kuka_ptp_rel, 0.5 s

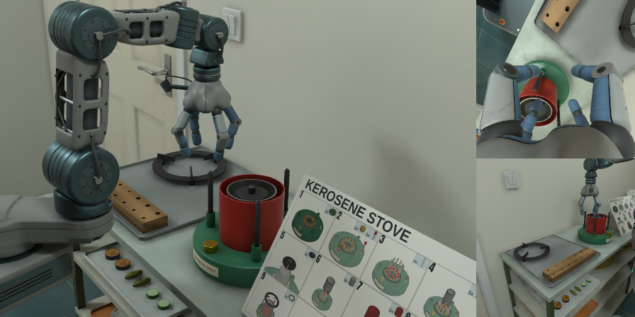R joints 48 -42 -1 106 1 75 13, 486 -162 232, 0 0 -100, 94 -34 0, 84, tips 0 -51 158, 52 0 158, 0 52 158, -52 0 158. Torso joints 577. Camera -439 -1031 752, 70 59 -40, 65 -76 2

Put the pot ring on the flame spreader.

PTP_REL {A1 -12.06, A2 1.72, A3 11.34, A4 -6.43, A5 -0.39, A6 -5.02, A7 12.78}
GRIP(111.6)
SET_thumb({thumb_x 0.0, thumb_y -3.8, thumb_z -0.4})
SET_index({index_x 1.6, index_y 0.0, index_z 0.1})
SET_middle({middle_x 0.0, middle_y 1.1, middle_z 0.1})
SET_ring({ring_x -1.6, ring_y 0.0, ring_z 0.1})
